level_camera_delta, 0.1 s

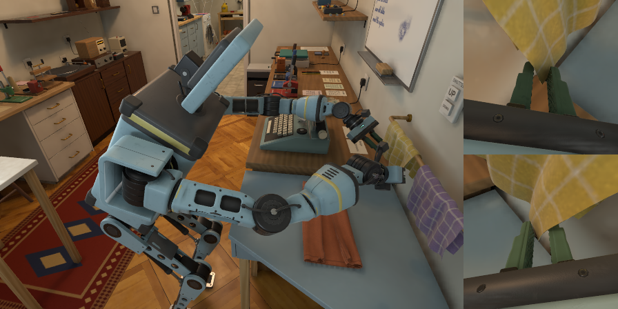R 521 567 687, 80 50 35, 59 -51 -63, 19. L 560 566 887, 60 50 -63, -79 50 -35, 18. Base. Camera 1459, -2 55 84, 100 4 0

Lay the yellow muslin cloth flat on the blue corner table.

R500500500500500500491 L500500500500500500491 B500500500
